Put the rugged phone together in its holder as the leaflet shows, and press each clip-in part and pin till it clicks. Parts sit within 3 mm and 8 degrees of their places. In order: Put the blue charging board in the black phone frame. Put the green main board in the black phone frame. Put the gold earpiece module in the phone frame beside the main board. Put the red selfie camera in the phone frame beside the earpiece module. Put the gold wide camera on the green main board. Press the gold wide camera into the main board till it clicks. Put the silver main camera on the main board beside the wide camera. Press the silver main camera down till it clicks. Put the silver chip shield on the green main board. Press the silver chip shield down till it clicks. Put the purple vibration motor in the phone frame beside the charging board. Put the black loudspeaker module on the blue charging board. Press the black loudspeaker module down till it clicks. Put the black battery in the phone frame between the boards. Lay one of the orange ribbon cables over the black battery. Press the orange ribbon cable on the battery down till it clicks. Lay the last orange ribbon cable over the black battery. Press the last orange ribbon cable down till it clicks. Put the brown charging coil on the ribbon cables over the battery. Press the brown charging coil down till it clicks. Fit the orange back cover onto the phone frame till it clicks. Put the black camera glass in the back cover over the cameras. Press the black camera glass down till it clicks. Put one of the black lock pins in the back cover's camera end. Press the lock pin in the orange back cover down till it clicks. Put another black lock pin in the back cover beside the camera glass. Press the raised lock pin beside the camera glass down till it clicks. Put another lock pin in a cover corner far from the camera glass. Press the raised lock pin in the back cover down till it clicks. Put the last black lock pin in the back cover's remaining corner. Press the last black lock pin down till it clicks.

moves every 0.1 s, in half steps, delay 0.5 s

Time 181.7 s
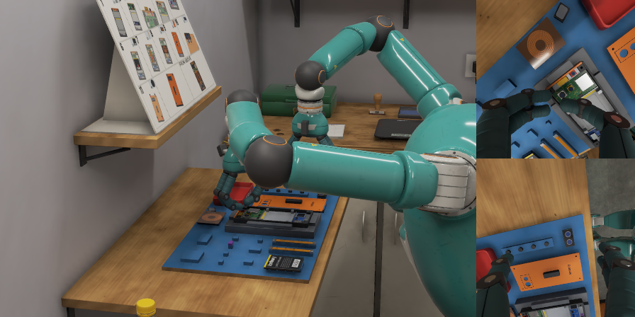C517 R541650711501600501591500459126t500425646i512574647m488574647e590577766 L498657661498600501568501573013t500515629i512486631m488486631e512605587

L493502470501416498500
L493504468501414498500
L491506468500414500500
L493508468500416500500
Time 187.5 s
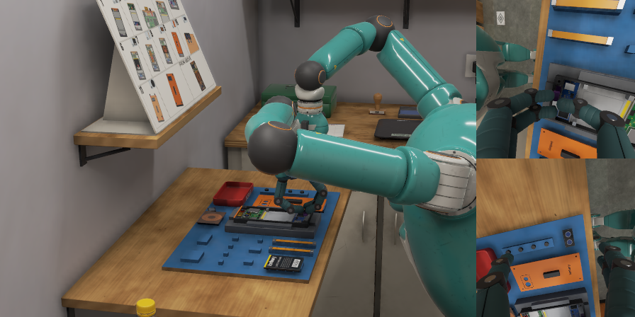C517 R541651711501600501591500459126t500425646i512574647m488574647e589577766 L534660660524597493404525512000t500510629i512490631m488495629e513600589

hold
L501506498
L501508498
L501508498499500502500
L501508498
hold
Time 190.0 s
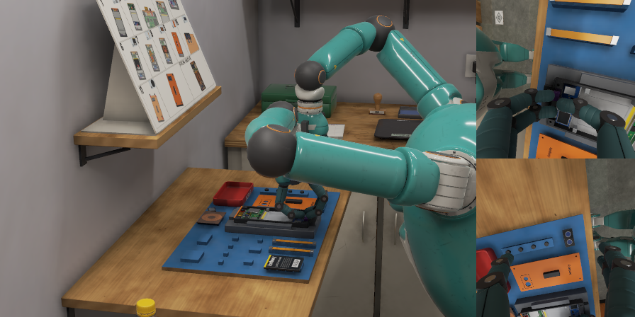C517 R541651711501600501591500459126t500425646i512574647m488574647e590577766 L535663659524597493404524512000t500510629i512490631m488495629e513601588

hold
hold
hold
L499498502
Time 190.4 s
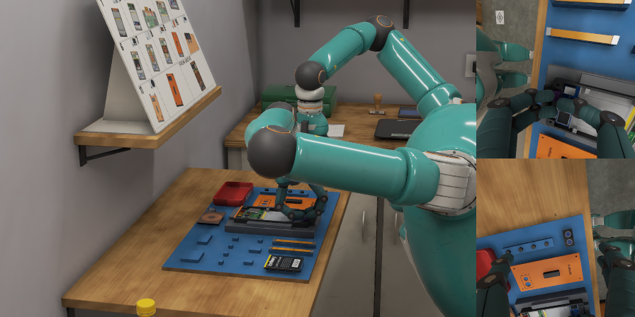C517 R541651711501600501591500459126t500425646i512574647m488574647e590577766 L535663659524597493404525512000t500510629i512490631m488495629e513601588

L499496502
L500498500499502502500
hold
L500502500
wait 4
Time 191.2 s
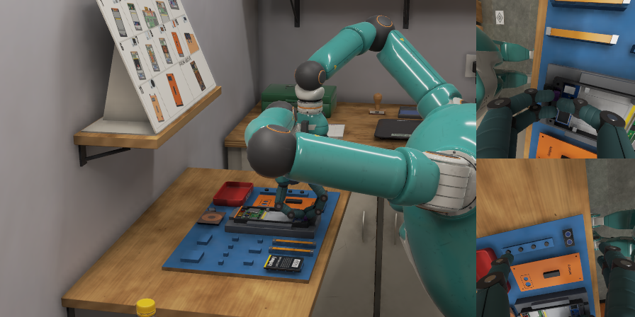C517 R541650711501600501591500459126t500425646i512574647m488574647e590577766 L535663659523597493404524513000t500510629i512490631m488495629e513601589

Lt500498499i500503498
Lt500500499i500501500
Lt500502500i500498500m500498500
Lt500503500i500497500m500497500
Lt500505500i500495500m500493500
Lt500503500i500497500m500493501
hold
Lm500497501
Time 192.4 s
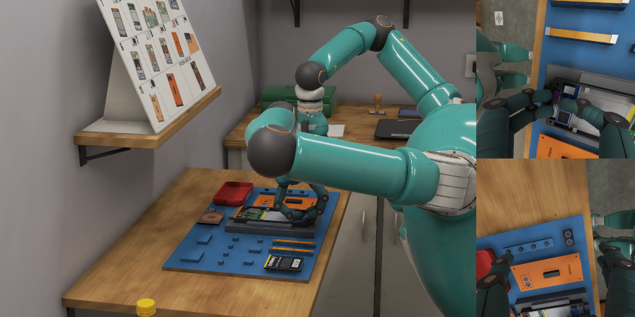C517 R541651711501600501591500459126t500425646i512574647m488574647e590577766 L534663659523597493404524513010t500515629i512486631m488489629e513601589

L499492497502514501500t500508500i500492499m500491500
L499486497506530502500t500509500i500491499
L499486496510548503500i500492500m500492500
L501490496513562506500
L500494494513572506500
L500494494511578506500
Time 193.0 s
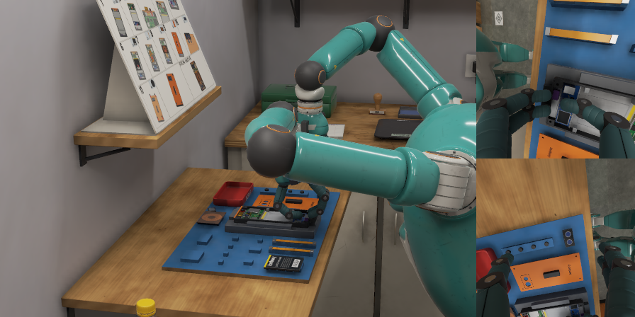C517 R541651711501600501591500459126t500425646i512574647m488574647e590577766 L534663659523597493404524514012t500515629i512486631m488486630e513601589

L500496494508580507500e499502504
L500498494508580507500
L500500494506582506500
L500500494505580506500
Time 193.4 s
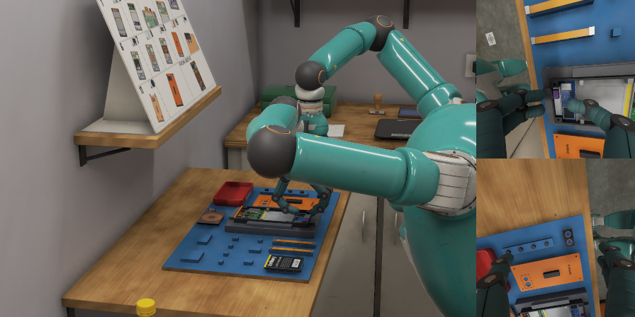C517 R541650711501600501591500459126t500425646i512574647m488574647e590577766 L534660658516598492420518557030t500524629i512477631m488477630e512601588

L497500495503576505500
L499502496501570504500e499500502
L499502496499556504500
L499502497499540502500
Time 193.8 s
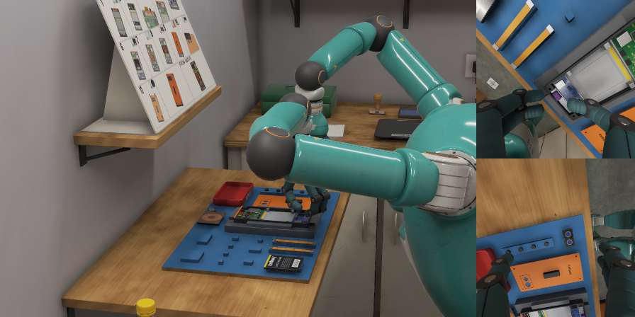C517 R541651711501600501591500459126t500425646i512574647m488574647e590577766 L534659657507599491467511594030t500524629i512477631m488477630e512603589

L501506498500522500500
L501512498
L500510500
L499506502
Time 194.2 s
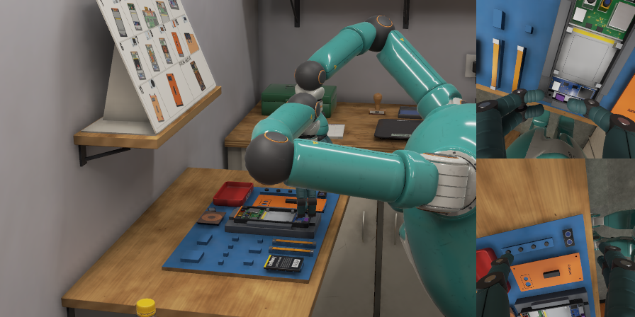C517 R541651711501600501591500459126t500425646i512574647m488574647e590577766 L534659656500600491513509599030t500524629i512477631m488477630e512604589

hold
L500502500
hold
hold
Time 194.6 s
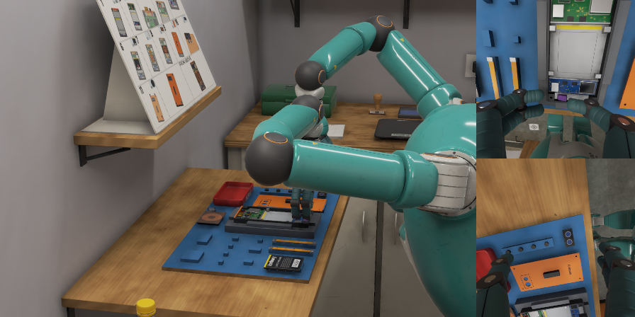C517 R541650711501600501591500459126t500425646i512574647m488574647e590577766 L533661655498600491526509596030t500524629i512477631m488477630e511605589

hold
L501502498499500502500
L499506497499498502500
L499506497
L501506498
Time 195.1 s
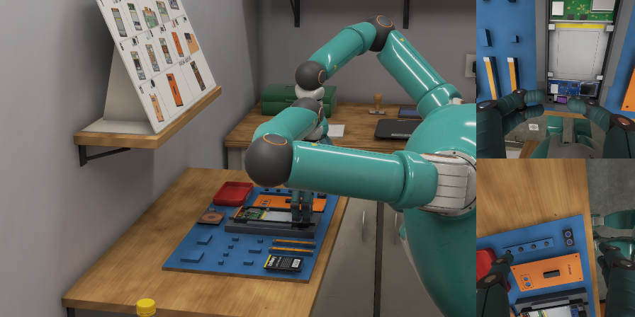C517 R541650711501600501591500459126t500425646i512574647m488574647e590577766 L533662656498600491526509596030t500524629i512477631m488477630e511605589

hold
hold
L498500499
L499500497
L499500496
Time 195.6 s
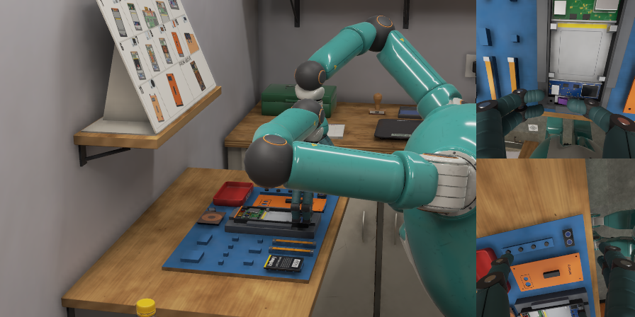C517 R541651711501600501591500459126t500425646i512574647m488574647e590577766 L533663655498600491525510596030t500524629i512477631m488477630e511606589

hold
hold
hold
L499498502
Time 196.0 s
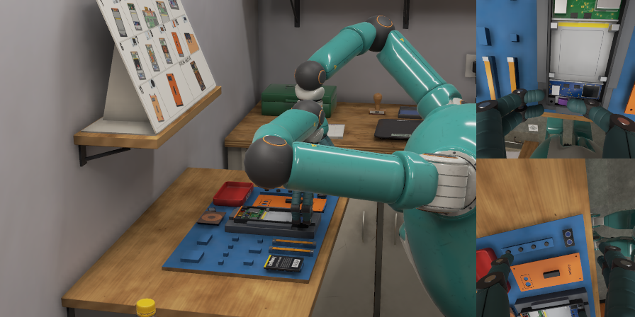C517 R541651711501600501591500459126t500425646i512574647m488574647e590577766 L533663655498600490525510596030t500524629i512477631m488477630e511606589

L501496504
L501492504
L501488503
L501490503
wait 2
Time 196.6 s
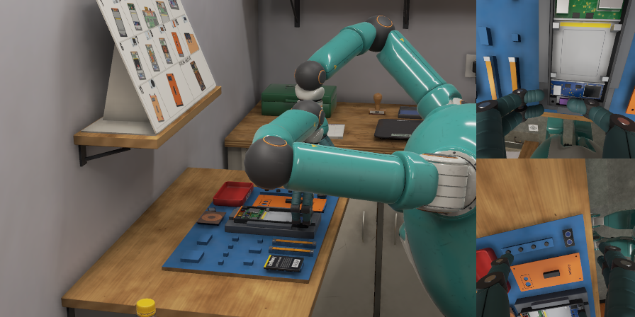C517 R541650711501600501591500459126t500425646i512574647m488574647e590577766 L533663655498600490525510596030t500524629i512477631m488477630e511606589

hold
hold
L493478502t500508500i500492500m500492500
L481456509499500502500t500512506i500484510m500484510
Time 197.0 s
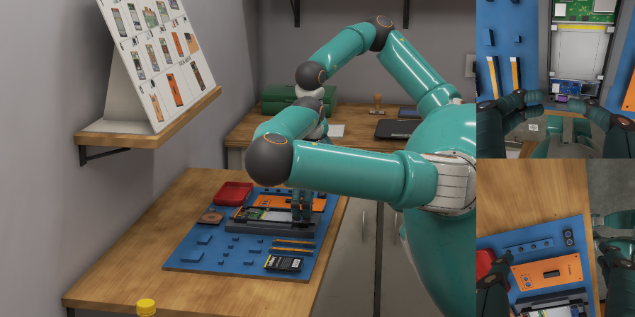C517 R541651711501600501591500459126t500425646i512574647m488574647e590577766 L533661655498600490525510596030t500524629i512477631m488477630e511605589

L456446520500500506500t500517514i500479516m500479516
L433450531499500510500t500516514e507466523
L411460541498500514500e509456530
L397472547497500516500t500505504e506470542
L390484549497500516500e501490551
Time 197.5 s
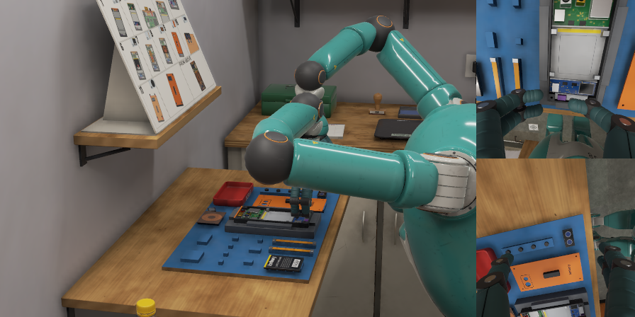C517 R541650711501600501591500459126t500425646i512574647m488574647e590577766 L530655657497599490525510596050t500533633i512466637m488466637e512603590

L388498550497500516500e500500554
L389508551498500518500
L392518550498500518500
L402534544499500516500
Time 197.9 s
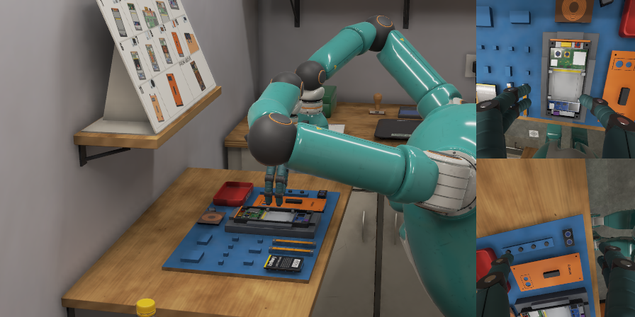C517 R541650711501600501591500459126t500425646i512574647m488574647e590577766 L510647666487598489524514596076t500547646i512454647m488454646e513595596

L415546538500500515500
L439550527498500512500
L468548515
L487538507
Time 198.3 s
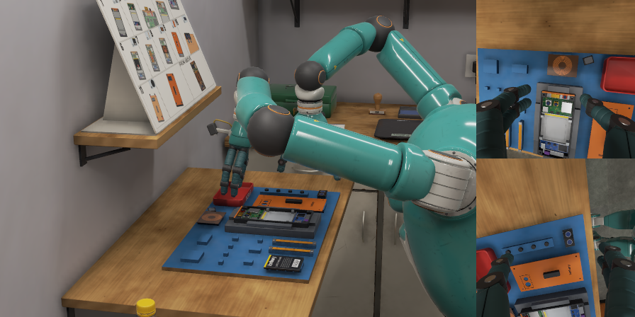C517 R541650711501600501591500459126t500425646i512574647m488574647e590577766 L486649677476596486522519596075t500547646i512454647m488454646e513597609

L496522501501500503500
L500512500
L500508500
hold
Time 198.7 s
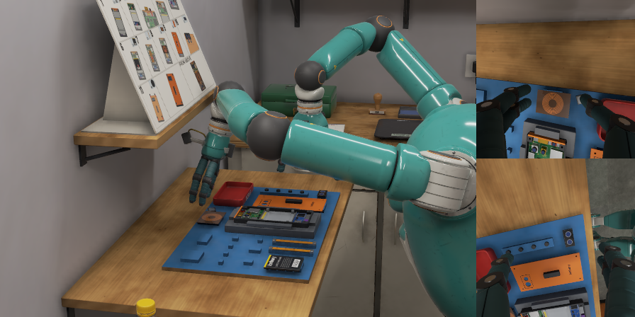C517 R541651711501600501591500459126t500425646i512574647m488574647e590577766 L475658681470594485520521596075t500547646i512454647m488454646e513603617

hold
hold
hold
hold
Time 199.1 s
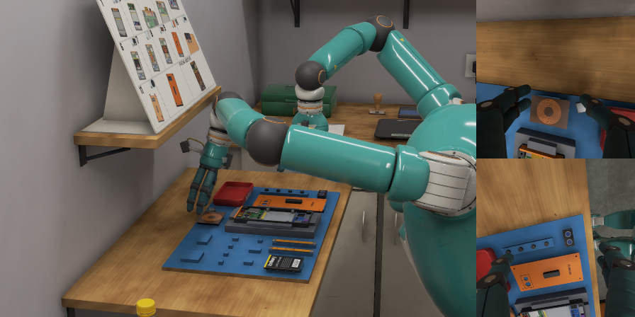C517 R541650711501600501591500459126t500425646i512574647m488574647e590577766 L475661682469594486520521596075t500547646i512454647m488454646e513605617

L501504498
L499508497499498497500
L498512499
L500510500
L504506499
L506502500
L511502499
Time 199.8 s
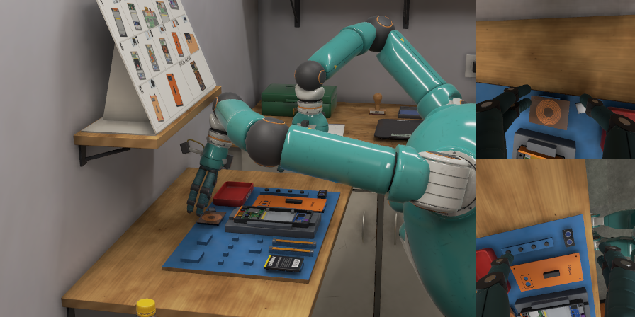C517 R541650711501600501591500459126t500425646i512574647m488574647e590577766 L475662681470594485520521596075t500547646i512454647m488454646e512605617

L515502500
L516502501
L516502501
L511502499
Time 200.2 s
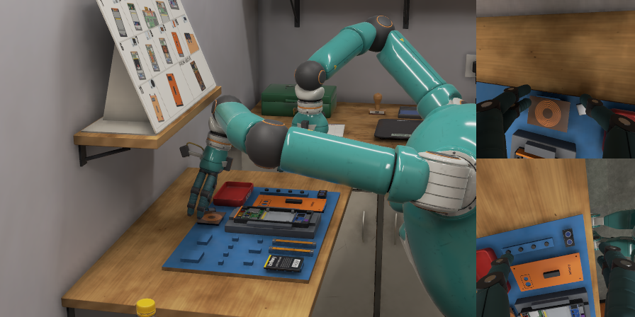C517 R541650711501600501591500459126t500425646i512574647m488574647e590577766 L476663681470594485519521596075t500546646i512454647m488454646e512606617

Lt500501499
hold
Lt500501500
Lt500501500
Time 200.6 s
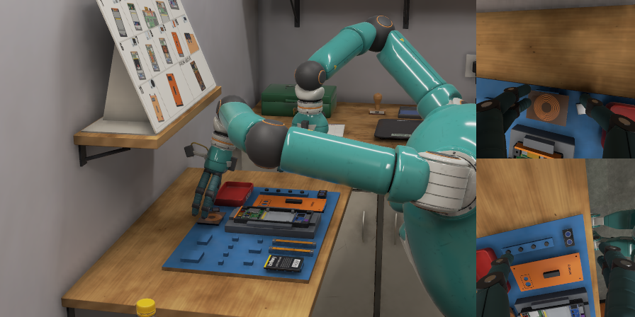C517 R541651711501600501591500459126t500425646i512574647m488574647e590577766 L478663681470594485519521596075t500546646i512454647m488454646e512606616

hold
hold
L504500501
L508500502
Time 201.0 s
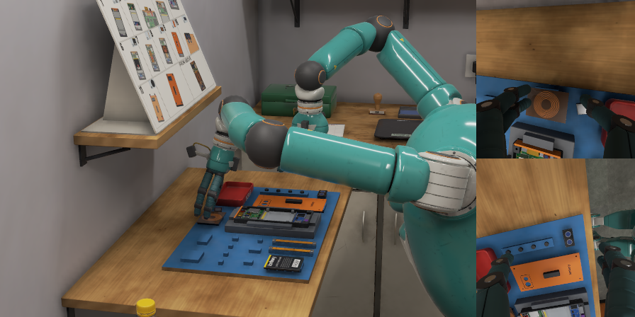C517 R541651711501600501591500459126t500425646i512574647m488574647e590577766 L479663681470594485520521596075t500546645i512454647m488454646e512606616

L512500502t500501501
L514500502
L514500502
L514502502
L510502503
L504500501
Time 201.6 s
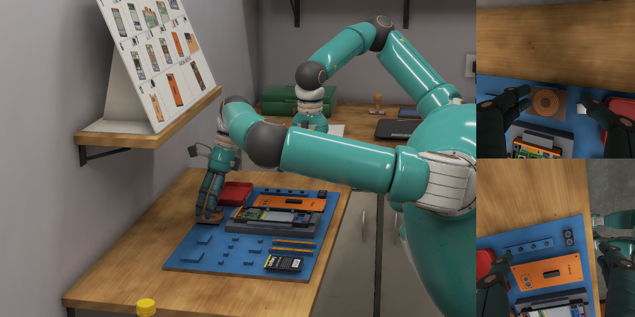C517 R541651711501600501591500459126t500425646i512574647m488574647e590577766 L480663681470594485520521596075t500546645i512454647m488454646e512605616

L500498500t500502500
L498494499
L498486499
L498482499t500499500
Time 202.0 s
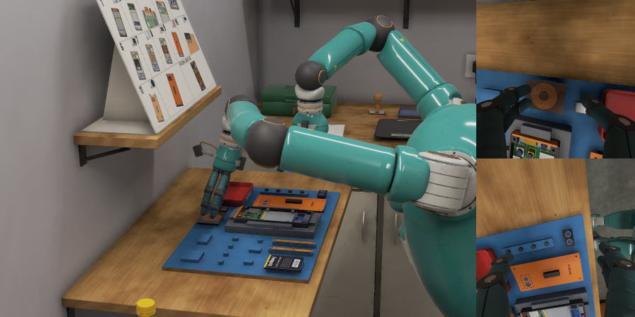C517 R541650711501600501591500459126t500425646i512574647m488574647e590577766 L483663682470594485519521596075t500546646i512454647m488454646e512605616

L498488499
hold
L500498500
hold
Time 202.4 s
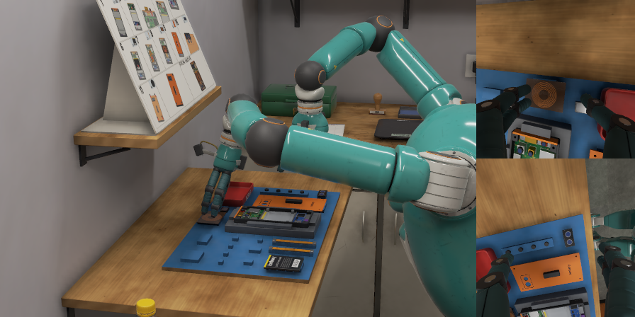C517 R541651711501600501591500459126t500425646i512574647m488574647e590577766 L483662682470594485520521596076t500548646i512454647m488454646e512604616

hold
hold
L501498504497516495500t500494494i500508491m500509491
L504494508495532490500t500490489i500512486m500512486
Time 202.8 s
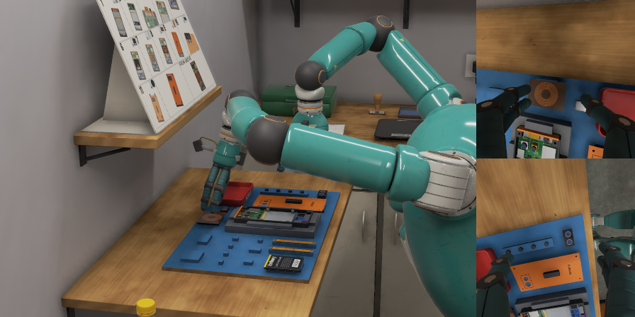C517 R541650711501600501591500459126t500425646i512574647m488574647e590577766 L483660682470594485520521596076t500547646i512454647m488454646e513604616

L507494513492550485500t500489486i500512486m500512486
L508496515491564481500t500489489i500511492m500510492
L510500516490574478500i500510497m500511497
L511502518492582479500t500496497i500509498m500510499
L511504518493584481500t500497499i500506499m500506499
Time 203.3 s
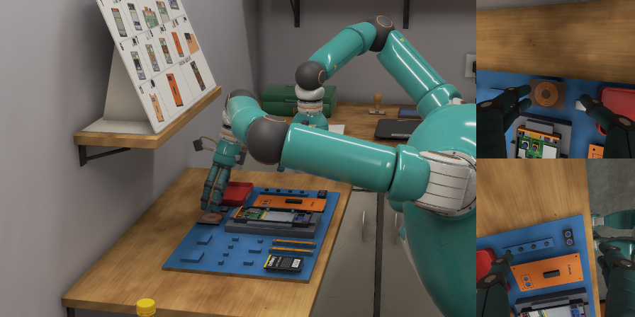C517 R541650711501600501591500459126t500425646i512574647m488574647e590577766 L483660682471595486528522594065t500543643i512460642m488461642e513603616

L510506520497584482500t500495500i500506499m500505499
L509510518499580485500t500491501i500504500m500503500
L508516515500574487500t500495500
L507522513501558490500t500496500
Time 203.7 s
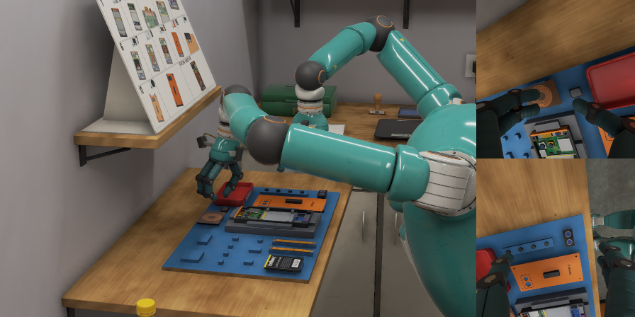C517 R541650711501600501591500459126t500425646i512574647m488574647e590577766 L486659686482598492577519561037t500530629i512475631m488476631e513605617

L505528510501540492500t500501499i500501499m500501499
L503524505502522494500t500496498i500504498m500505498
L502516501t500499500i500501500m500501500
L500510500500500500500t500495498i500503499m500503499
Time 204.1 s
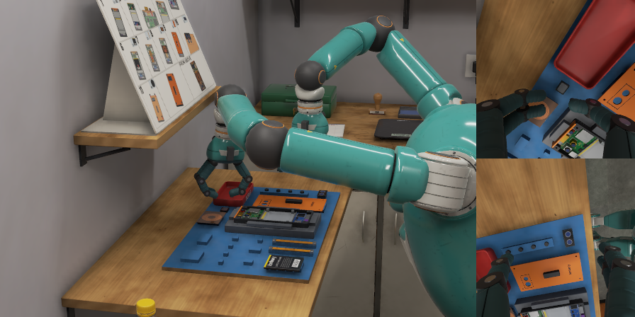C517 R541650711501600501591500459126t500425646i512574647m488574647e590577766 L488661690490599497599511513026t500523630i512480630m488480630e512608619

Lt500500501i500498501m500498501
L500504500
hold
hold
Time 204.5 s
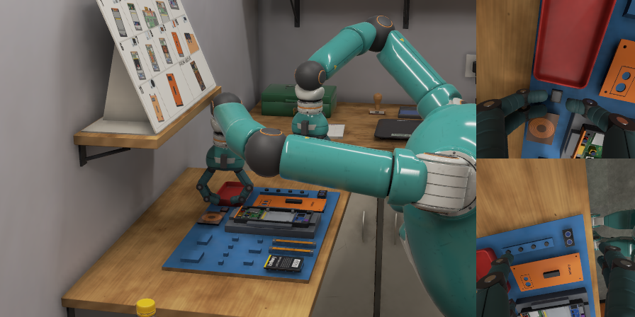C517 R541651711501600501591500459126t500425646i512574647m488574647e590577766 L489666692495600500599505487020t500520628i512483629m488483629e512612619

hold
hold
L499504497499512497500
L497508495497524495500
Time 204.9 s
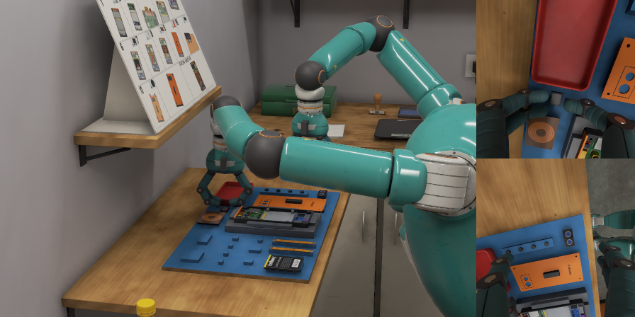C517 R541650711501600501591500459126t500425646i512574647m488574647e590577766 L489667692495600500599505488021t500520629i512482630m488482630e512612619

L499510497499520496500
L500508500
L500506500500502500500
hold
L500502500
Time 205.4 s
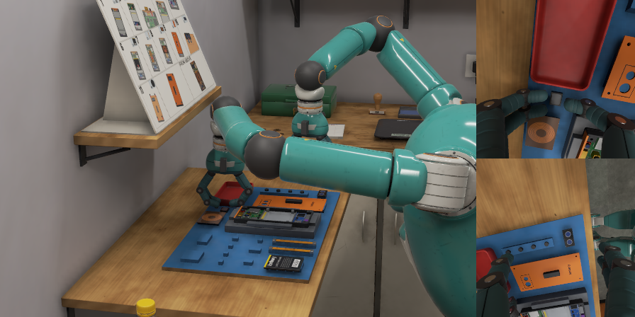C517 R541650711501600501591500459126t500425646i512574647m488574647e590577766 L489668691496600499598504482021t500520629i512481630m488481630e512613619

Lt500495500i500504500m500504500
Lm500505500
Lt500495500i500505500
Lt500497500i500505500m500505500
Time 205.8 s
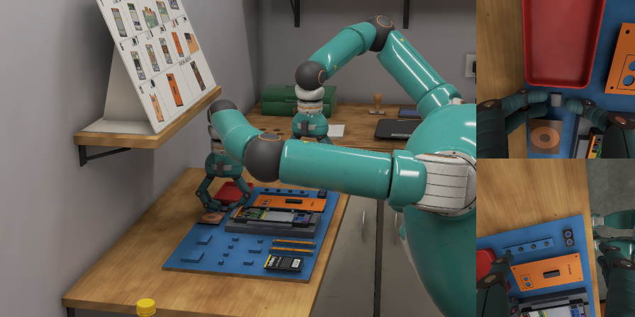C517 R541650711501600501591500459126t500425646i512574647m488574647e590577766 L489669691498600499597502476021t500520629i512481630m488481630e512614619

Lt500502500i500500501m500500501
Lt500500499i500501499m500502499
Lt500498498i500501498
Lt500497499i500503499m500503499
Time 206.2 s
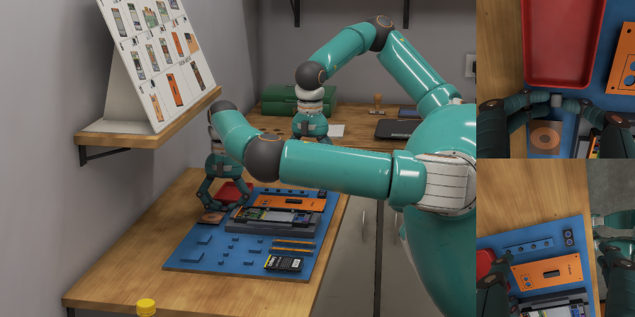C517 R541650711501600501591500459126t500425646i512574647m488574647e590577766 L489670691498600499597502476013t500515629i512485630m488485630e512614619

Lt500497499m500503499
hold
Lt500496498i500504499m500504498
Lt500495498
L500498500499500502500t500494497i500504498m500505498
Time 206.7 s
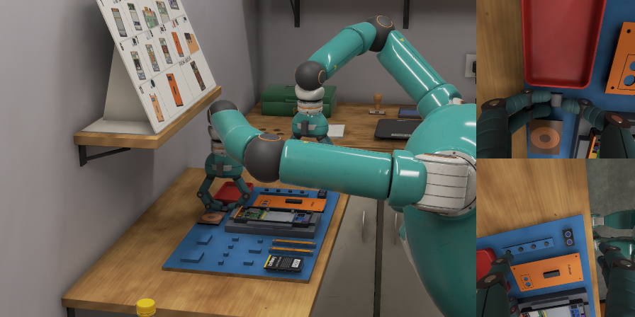C517 R541651711501600501591500459126t500425646i512574647m488574647e590577766 L489669691498600499597502476012t500516629i512486630m488487631e512614619

L500492500501500504500
L500486500503500505500t500493496i500506497m500506497
L501480498503500505500
L501478498501500504500
L503474499
L510470495
L523466488
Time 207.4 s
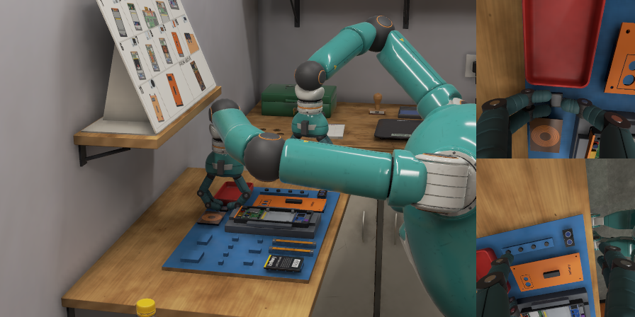C517 R541651711501600501591500459126t500425646i512574647m488574647e590577766 L489668691495600500597505476012t500516629i512486631m488487631e511613618

L545468477503502497500
L566472464504504495500e495480448
L582480455504504495500e497480438
L589486451504504495500
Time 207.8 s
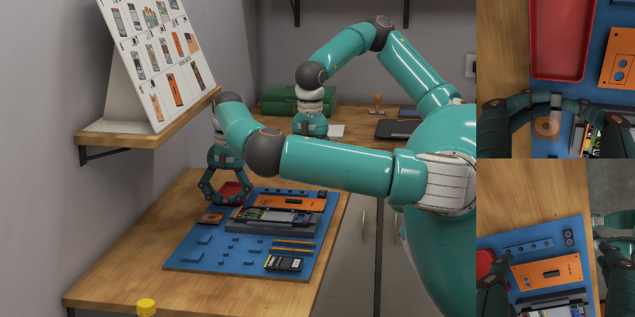C517 R541651711501600501591500459126t500425646i512574647m488574647e590577766 L490661690493600501597507476012t500516629i512486630m488487631e512609617

L591496451504504493500
L591500451504502493500
L588506454504502495500
L580508458504504495500
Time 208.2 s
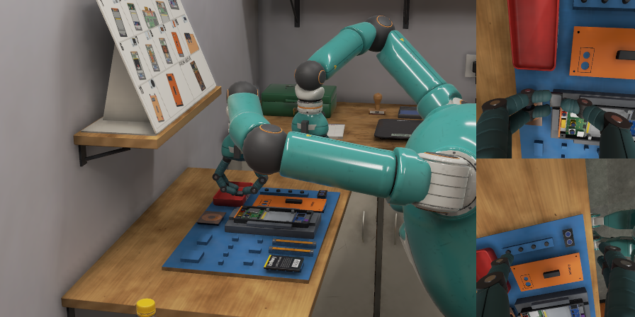C517 R541650711501600501591500459126t500425646i512574647m488574647e590577766 L503656683495600503596505474012t500516629i512486630m488487631e511605607

L561516467
L541520477502502494500
L520518490
L507514498
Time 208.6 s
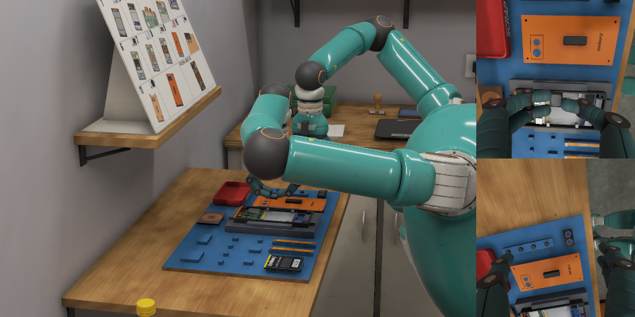C517 R541651711501600501591500459126t500425646i512574647m488574647e590577766 L522656673499600507596503472012t500516629i512486630m488487631e511605595

L500510500
L500506500
hold
hold
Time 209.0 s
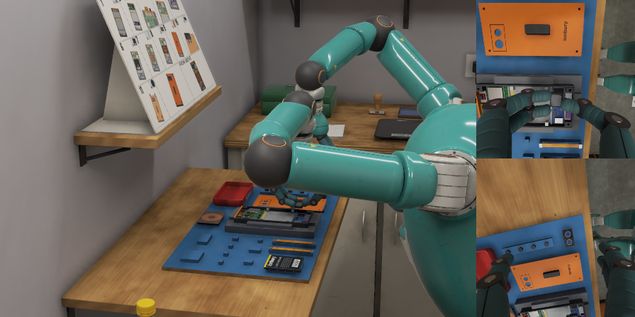C517 R541651711501600501591500459126t500425646i512574647m488574647e590577766 L532659668502600509595501470012t500516629i512486630m488487631e511607590

hold
hold
hold
L500506500500496500500
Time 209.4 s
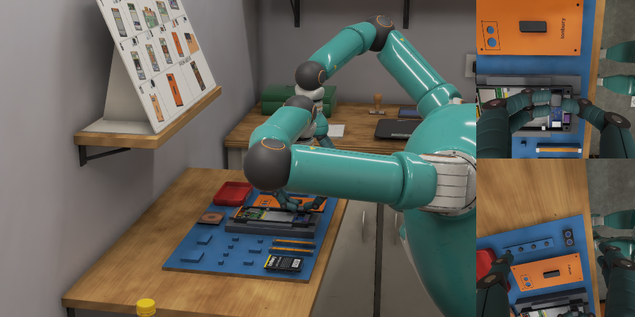C517 R541650711501600501591500459126t500425646i512574647m488574647e590577766 L532661668502600509595500470012t500516629i512486630m488487631e511608590

L498510499500492500500
L498510499
L500508500
hold
Lt500495497i500504498m500505498
Lt500498499i500501499m500502499
Lt500501500i500499500m500499500
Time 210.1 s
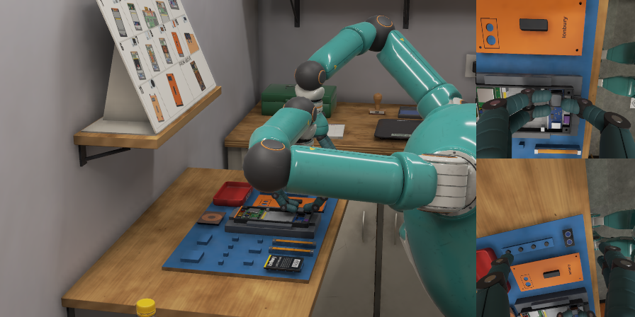C517 R541651711501600501591500459126t500425646i512574647m488574647e590577766 L532662668502600509596500474012t500516629i512486630m488487631e511608590

Lt500502500i500498500m500498500
Lt500504500i500496500m500496500
Lt500503500
Lt500501500
